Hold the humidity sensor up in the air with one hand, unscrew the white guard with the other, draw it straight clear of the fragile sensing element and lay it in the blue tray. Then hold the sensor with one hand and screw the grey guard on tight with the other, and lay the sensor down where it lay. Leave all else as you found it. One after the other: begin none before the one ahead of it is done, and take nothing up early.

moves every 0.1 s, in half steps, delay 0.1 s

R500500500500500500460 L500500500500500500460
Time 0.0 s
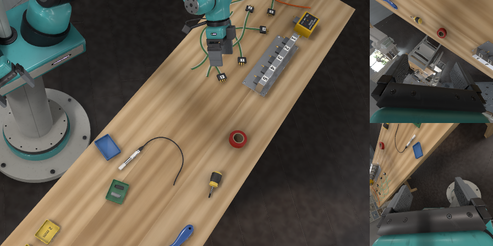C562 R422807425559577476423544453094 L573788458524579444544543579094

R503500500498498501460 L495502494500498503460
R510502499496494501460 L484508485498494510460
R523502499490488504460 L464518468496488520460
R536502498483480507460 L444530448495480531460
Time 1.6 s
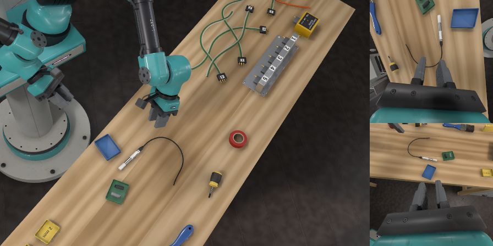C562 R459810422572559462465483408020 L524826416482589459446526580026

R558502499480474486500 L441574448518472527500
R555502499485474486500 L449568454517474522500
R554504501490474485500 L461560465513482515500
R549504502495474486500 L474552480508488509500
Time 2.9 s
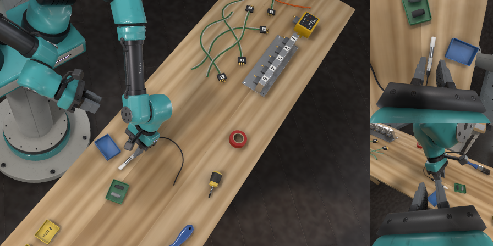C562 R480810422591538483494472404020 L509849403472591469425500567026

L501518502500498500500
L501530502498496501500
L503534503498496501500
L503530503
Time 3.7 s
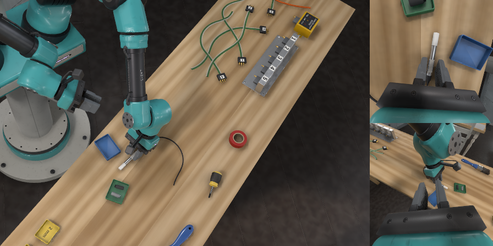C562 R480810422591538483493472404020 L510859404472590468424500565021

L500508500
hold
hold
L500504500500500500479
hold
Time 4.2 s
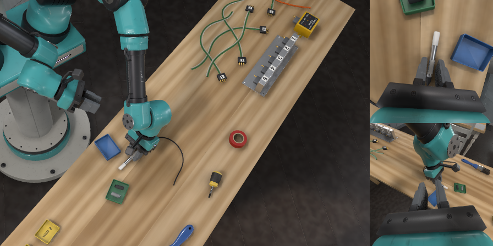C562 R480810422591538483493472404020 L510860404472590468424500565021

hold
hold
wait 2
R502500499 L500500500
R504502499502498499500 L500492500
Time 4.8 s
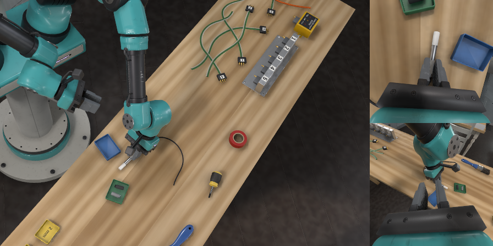C562 R480810422591538483494472404020 L510860404472590468424500565011

R508504501502496499500 L500476500
R511504501503494497500 L500456500
R517504501503490495500 L501440504494508502500
R521508500503488495500 L501430510488518505500
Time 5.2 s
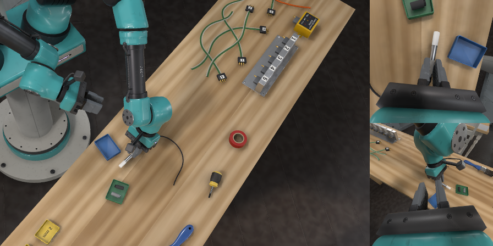C562 R482811422592537487497474404020 L510853404472590467424500566011

R525510502505486496500 L503420519481528506500
R528510502507484496500 L503416527476540506500
R528510502509484495500 L506418537471546510500
R525510502506484495500 L508426546470548511500
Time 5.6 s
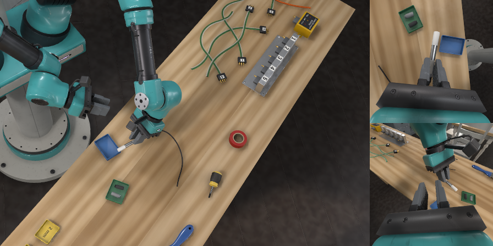C562 R488813422594534498507478403020 L510836409460583462442509581011

R523506501505488496500 L511436555468548509500
R517506501506490498500 L512446559470546508500
R511506501504492499500 L511460555477540507500
R506502500502496499500 L507476542484530506500
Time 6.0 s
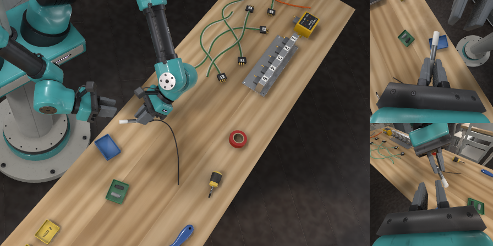C562 R493815422594532508515481403020 L513823420441571462471526592011

R504500502502498499500 L506490524490516504500
L504496510496506501500
hold
hold
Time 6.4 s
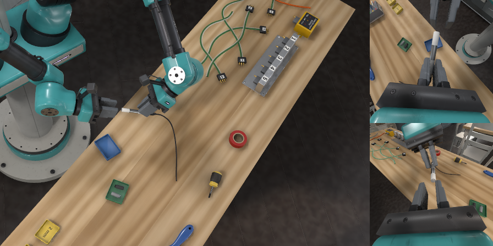C562 R493815422594531510516482403020 L514820425436568464480531593011

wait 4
R506498498499500498500
R513498497
R520498498499500498500
R523498499
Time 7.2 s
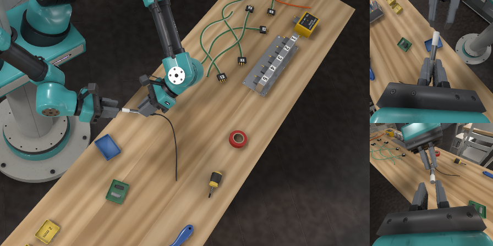C562 R495815422595531510516481403020 L514820425436568464480531593011

R524502500499500498500
R524506500
R520506501
R514504501
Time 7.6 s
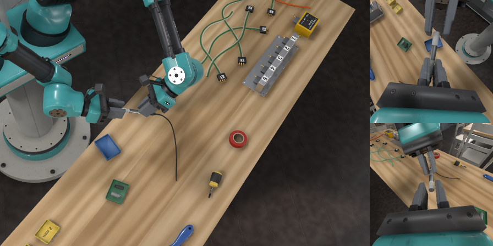C562 R500815422595530510516480403020 L514820425436568464480531593011

R508502501
hold
hold
R500500500500500500493
hold
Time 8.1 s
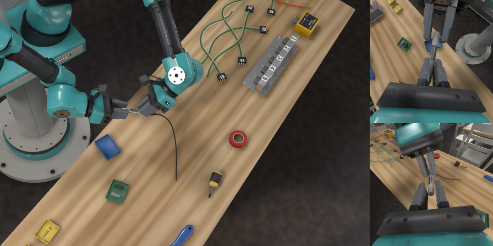C562 R502816422595530510516480403020 L514820425436568464480531593011

R500500500500500500493
R500500500500500500495
hold
hold
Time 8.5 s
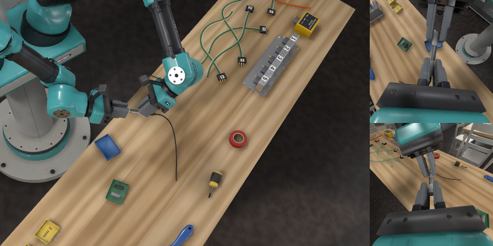C562 R502816422595530510516480403012 L514820425436568464480531593011

hold
R500500500500500500496
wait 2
R500500500462488496500
R500500500423476491500
R500500500410470489500
R500500500410470489500
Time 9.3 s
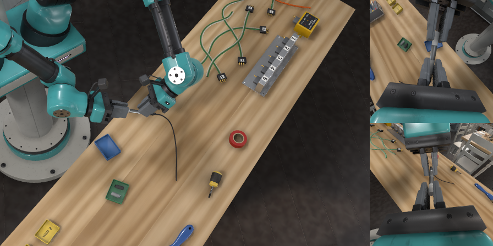C562 R502816422595530509523454414011 L514820425436568464480531593011

R500500500409468490500
R500500500410470489500
R500500500410470489500
R500500500411470490500
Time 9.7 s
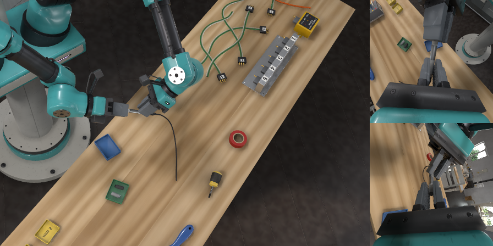C562 R502816422595530509531410470011 L514820425436568464480531593011

R500500500411470490500
R500500500409470490500
R498500501409468490500
R498500501410470491500
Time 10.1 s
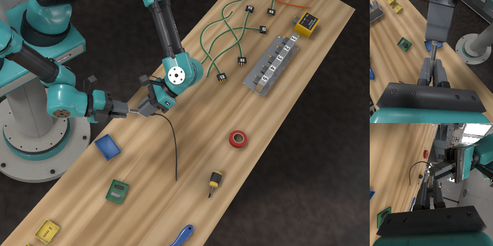C562 R502815422595530509524412541011 L514820425436568464480531593011

R500500500409470490500
R500500500410470489500
R499500498410470489500
R497500500415472492500
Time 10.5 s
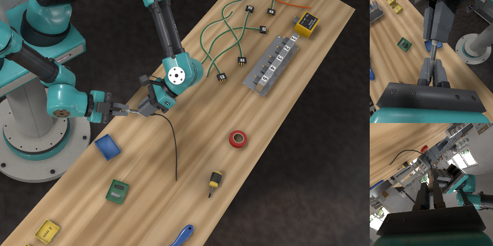C562 R502815422595530509504458591011 L514820425436568464480531593011

R500500500447482494500
R500500500
hold
hold
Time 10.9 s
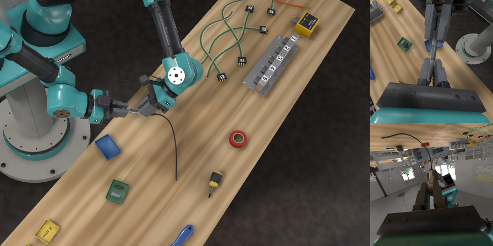C562 R502815422595530509491498600011 L514820425436568464480531593011

R499500498500500500510
R499500498500500500505
R500500500
hold
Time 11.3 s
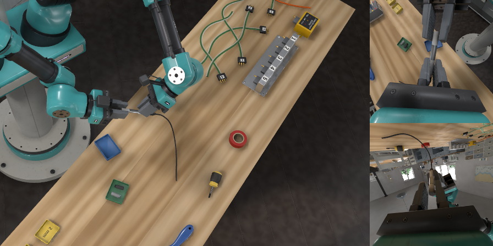C562 R502815422595530509491498600016 L514820425436568464480531593011

R500500500507502502500
R500500500538512507500
R500500500572524509500
R500500500587530511500
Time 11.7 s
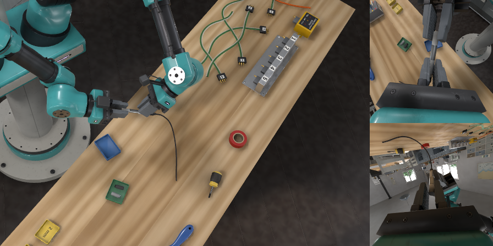C562 R502815422595530510495486599016 L514820425436568464480531593011

R500500500589530510500
R500500500591530510500
R500502500591530510500
R500500500590530511500
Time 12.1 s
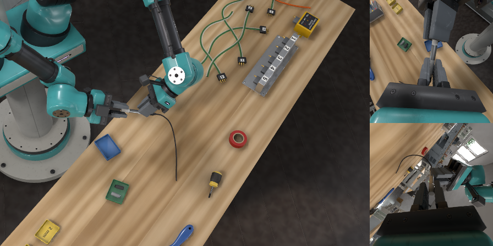C562 R502815422595530509516427567016 L514820425436568464480531593011

R501500502590530511500
R501500502590530511500
R500500500591530510500
R500500500591530510500
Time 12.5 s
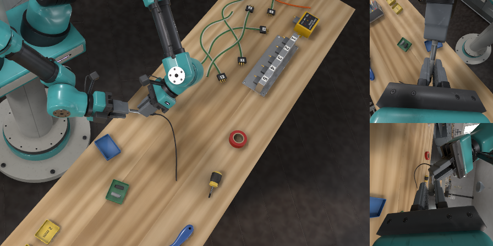C562 R502816422595530509530405501016 L514820425436568464480531593011

R500500500591530510500
R500500500590530511500
R500500500590530511500
R500500500589530510500
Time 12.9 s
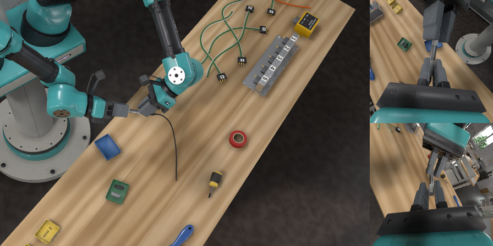C562 R502816422595530509528431434016 L514820425436568464480531593011

R500500500583528509500
R500500500553516506500
hold
hold
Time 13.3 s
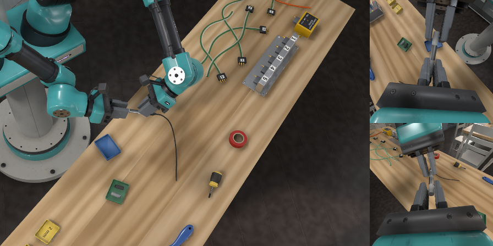C562 R502816422595530510516480403016 L514820425436568464480531593011

R500500500500500500493
hold
R500500500500500500496
hold
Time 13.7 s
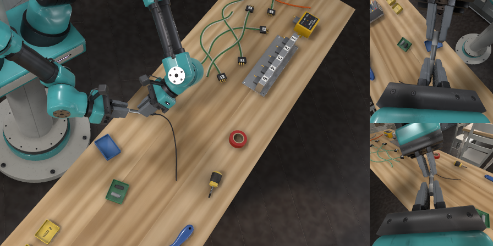C562 R502816422595530510516481403012 L514820425436568464480531593011

R500500500492498499496
R500500500458486495500
R500500500423474491500
R500500500406470490500
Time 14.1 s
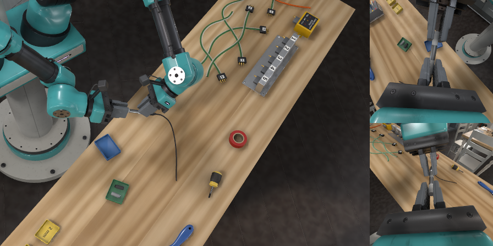C562 R502816422595530510522460411011 L514820425436568464480531593011

R500500500403468487500
R500500500402466488500
R500500500403468490500
R500500500403468490500
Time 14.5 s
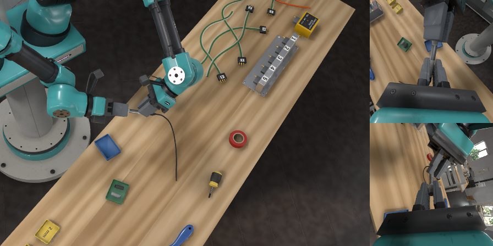C562 R502815422595530509531411468011 L514820425436568464480531593011

R500500500402466488500
R500500500402466488500
R500500500402468488500
R500500500402468488500
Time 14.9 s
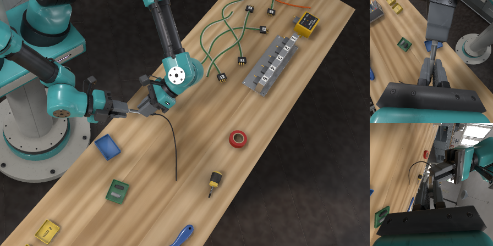C562 R502815422595530509523413545011 L514820425436568464480531593011

R500500500402468488500
R500500500400466489500
R498500501403468490500
R499500498402468488500
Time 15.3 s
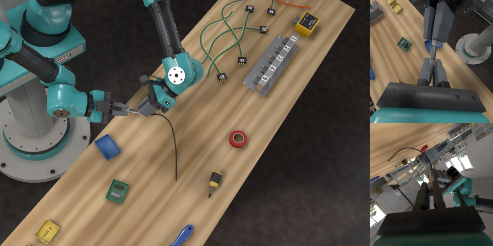C562 R502815422595530509501468595011 L514820425436568464480531593011

R500500500402466488500
R500500500402466488500
R500500500402468488500
R499500498402468488500
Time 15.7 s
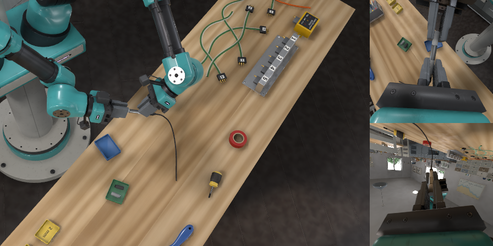C562 R502815422595530510478541589011 L514820425436568464480531593011

R497500500402468488500
R498500501402468488500 L500500500500502500500
R500500500402466488500 L501500502
R500500500403466490500
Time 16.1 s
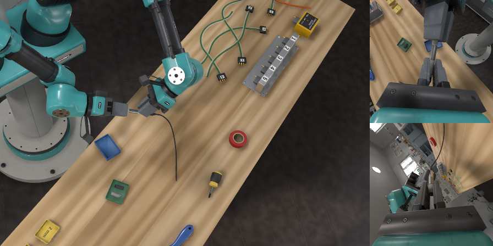C562 R502815422595530509469590530011 L513820425436568464481531593011

R499500498403468490500
R499500498403468487500
R499500498402468488500
R499500498402468488500
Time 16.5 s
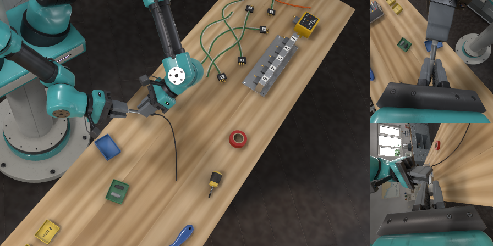C562 R501816422595530509478586454011 L513821424436568464480531593011

R499498498402468488500
R499500498404468488500
R498500501428476491500
R500500500468488497500
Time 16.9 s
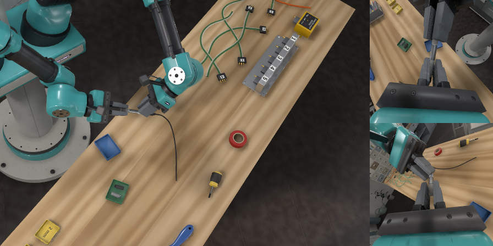C562 R501816422595530509499534406011 L513820424436568464480531593011

hold
hold
R499500498500500500510
R499500498500500500505
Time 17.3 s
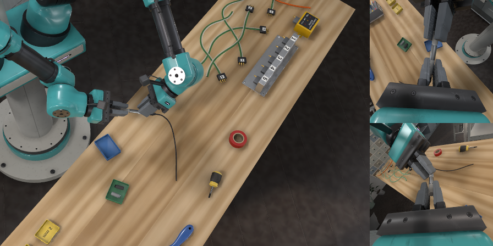C562 R502815422595530510502526404012 L514820425436568464480531593011

hold
R500500500527510503500
R500500500566522508500
R500500503590530511500
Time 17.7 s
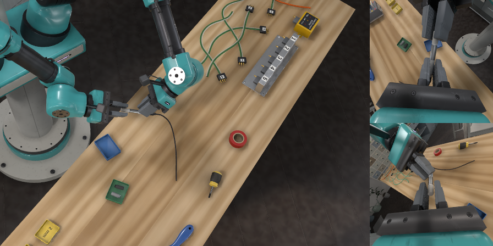C562 R501815422595530509496540408016 L514820425436568464481531593011

R500500500598532512500
R500500500600534511500
R500500500598532512500
R501500502598532512500
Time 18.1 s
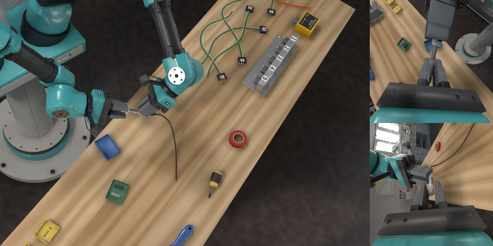C562 R501815422595530509476590463016 L514820425436568464481531593011

R500500500597532513500
R500500500596532512500
R500500500598532512500
R500500500598532512500
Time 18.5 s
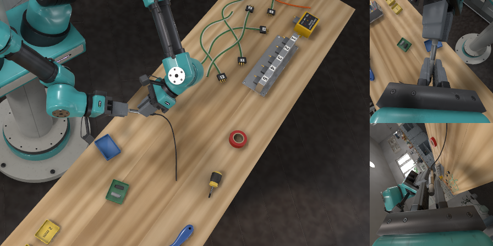C562 R501815422595530509469587539016 L514820425436568464481531593011

R500500500597532513500
R500500500596532512500
R500500500598534512500
R500500500598532512500
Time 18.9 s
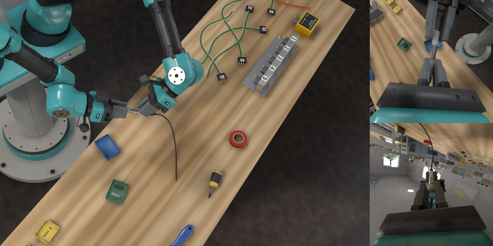C562 R501816422595530509481533592016 L514820425436568464481531593011

R500498500598532512500
R500500500596532512500
R500500500598532512500
R500500500598532512500
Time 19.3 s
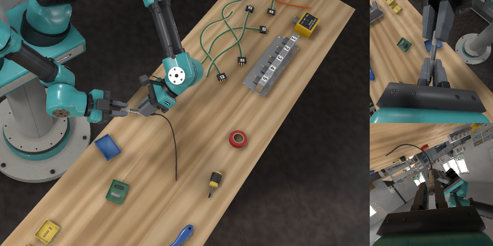C562 R501815422595530509504460592016 L514820425436568464481531593011

R500500500598532512500
R500500500598532512500
R502500499598534512500
R500500500598534512500
